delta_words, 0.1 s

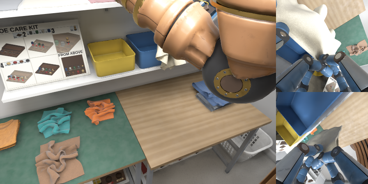R 293 304 893, -46 88 8, 36 27 -89, 1, tips 0 -9 177, -21 0 142, -6 12 177, -47 0 179. L 146 306 834, -23 96 18, 47 27 -84, 5, tips 0 3 174, -21 0 142, 5 -22 179, -47 0 179. Base. Camera 920, 0 64 77, 100 -1 0

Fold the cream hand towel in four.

R down 5 away 1 tipaway 6 tipleft 2 close 1t500515490i500500501m506486492 L left 1 down 5 away 2 tipaway 5 tipleft 2 close 5t500494496i500500500m495514493r500500500 B500500500
